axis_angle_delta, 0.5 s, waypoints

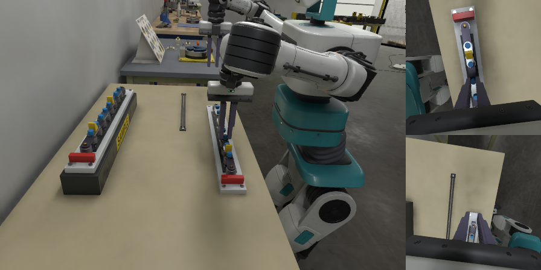R 365 -302 187, 0 0 -100, -100 -9 0, 22. L 313 105 66, 0 0 -100, 100 9 0, 14. Base. Camera 372 912 479, 1 -89 -46, -100 -4 5

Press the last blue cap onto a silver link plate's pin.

right position: 0.0 0.0 0.0
left position: 0.0 0.0 -1.1; gripper: 0.0
base: 0.0 0.0 0.0
